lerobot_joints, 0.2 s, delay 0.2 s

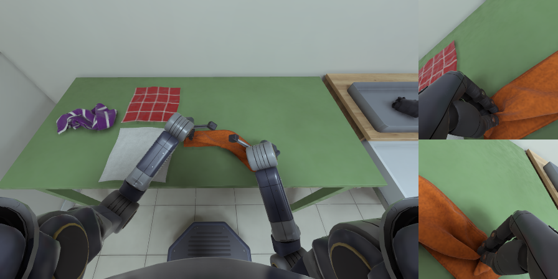R joints -6 -1 -12 117 -30 -92 48, 404 -197 824, 0 0 -100, 79 -61 0, 0, tips 13 43 124, 22 48 125, 5 53 126, -12 47 122, -28 49 109. L joints 19 27 -53 95 -2 -82 40, 517 81 824, 0 0 -100, -100 -7 0, 0, tips 15 -38 125, 22 -52 126, 4 -50 125, -13 -47 122, -28 -49 110. Torso joints 562. Base. Head 0 56. Camera 104 0 1411, 56 0 -83, 0 -100 0
{"right_j1.pos": -6.0, "right_j2.pos": -1.3, "right_j3.pos": -11.5, "right_j4.pos": 117.1, "right_j5.pos": -30.1, "right_j6.pos": -92.2, "right_j7.pos": 47.6, "right_grip.pos": 0, "right_thumb_x.pos": 13.3, "right_thumb_y.pos": 42.9, "right_thumb_z.pos": 124.1, "right_index_x.pos": 22.1, "right_index_y.pos": 48.1, "right_index_z.pos": 125.0, "right_middle_x.pos": 4.6, "right_middle_y.pos": 52.8, "right_middle_z.pos": 126.2, "right_ring_x.pos": -12.3, "right_ring_y.pos": 47.2, "right_ring_z.pos": 121.5, "right_little_x.pos": -27.8, "right_little_y.pos": 49.1, "right_little_z.pos": 109.4, "left_j1.pos": 19.1, "left_j2.pos": 26.7, "left_j3.pos": -52.6, "left_j4.pos": 95.1, "left_j5.pos": -1.7, "left_j6.pos": -82.3, "left_j7.pos": 39.8, "left_grip.pos": 0, "left_thumb_x.pos": 15.1, "left_thumb_y.pos": -37.7, "left_thumb_z.pos": 125.2, "left_index_x.pos": 21.8, "left_index_y.pos": -52.3, "left_index_z.pos": 126.2, "left_middle_x.pos": 3.6, "left_middle_y.pos": -50.5, "left_middle_z.pos": 125.3, "left_ring_x.pos": -12.6, "left_ring_y.pos": -46.6, "left_ring_z.pos": 121.8, "left_little_x.pos": -27.6, "left_little_y.pos": -49.1, "left_little_z.pos": 109.6, "t1.pos": 562.4, "forward.pos": 0.0, "left.pos": 0.0, "turn_left.pos": 0.0, "pan.pos": -0.1, "tilt.pos": 56.0}

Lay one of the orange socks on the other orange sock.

{"right_j1.pos": -5.9, "right_j2.pos": -1.5, "right_j3.pos": -11.4, "right_j4.pos": 117.0, "right_j5.pos": -30.1, "right_j6.pos": -91.8, "right_j7.pos": 47.6, "right_grip.pos": 44, "right_thumb_x.pos": 15.5, "right_thumb_y.pos": 15.6, "right_thumb_z.pos": 124.7, "right_index_x.pos": 22.5, "right_index_y.pos": 76.6, "right_index_z.pos": 126.2, "right_middle_x.pos": 4.0, "right_middle_y.pos": 80.1, "right_middle_z.pos": 124.8, "right_ring_x.pos": -14.1, "right_ring_y.pos": 79.8, "right_ring_z.pos": 122.3, "right_little_x.pos": -28.0, "right_little_y.pos": 81.7, "right_little_z.pos": 108.9, "left_j1.pos": 19.1, "left_j2.pos": 26.6, "left_j3.pos": -52.6, "left_j4.pos": 94.9, "left_j5.pos": -1.8, "left_j6.pos": -82.1, "left_j7.pos": 39.8, "left_grip.pos": 48, "left_thumb_x.pos": 14.9, "left_thumb_y.pos": -11.7, "left_thumb_z.pos": 124.5, "left_index_x.pos": 21.4, "left_index_y.pos": -81.5, "left_index_z.pos": 126.2, "left_middle_x.pos": 3.9, "left_middle_y.pos": -80.2, "left_middle_z.pos": 126.3, "left_ring_x.pos": -13.8, "left_ring_y.pos": -79.8, "left_ring_z.pos": 122.2, "left_little_x.pos": -28.9, "left_little_y.pos": -79.1, "left_little_z.pos": 110.1, "t1.pos": 562.3, "forward.pos": 0.0, "left.pos": 0.0, "turn_left.pos": 0.0, "pan.pos": -0.1, "tilt.pos": 56.0}
